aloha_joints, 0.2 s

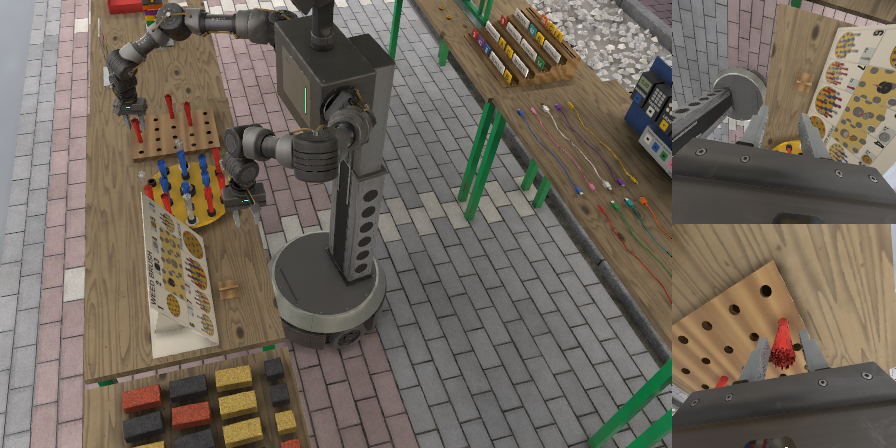R joints 88 40 -124 57 -58 17 47, 592 -490 899, 0 0 -100, 91 -42 0, 42. L joints 129 45 -128 129 -67 16 -113, 421 319 1123, 0 0 -100, 98 -19 0, 42. Torso joints 834. Base. Camera 703 1362 2343, -31 -58 -75, -90 43 4
[2.259, 0.791, -2.233, 2.251, -1.174, 0.276, -1.978, 0.38, 1.533, 0.696, -2.168, 0.993, -1.018, 0.299, 0.827, 0.38, 0.834, 0.000, 0.000, 0.000]

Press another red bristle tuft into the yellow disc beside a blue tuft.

[2.258, 0.791, -2.233, 2.251, -1.174, 0.276, -1.979, 0.38, 1.516, 0.691, -2.165, 0.981, -1.006, 0.296, 0.826, 0.38, 0.834, 0.000, 0.000, 0.000]
